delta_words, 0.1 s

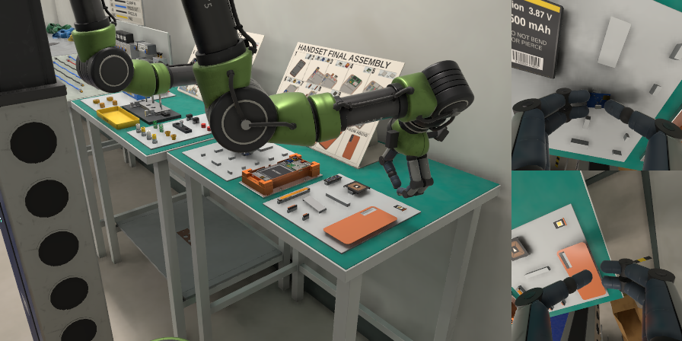R 283 434 811, 0 100 0, 37 0 -93, 10, tips 0 -14 129, 12 13 131, -12 13 131. L -37 518 1215, 0 100 0, 75 0 -66, 19, tips 0 19 129, 12 -17 131, -12 -17 131. Base. Camera 527, -1 43 90, 100 2 0

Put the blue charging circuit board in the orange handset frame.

R right 0 close 1t500500500i500499500m500499500 L right 7 up 18 near 37 cw 3 tipleft 1 close 15t500497498i500501500m500502499 B500500500
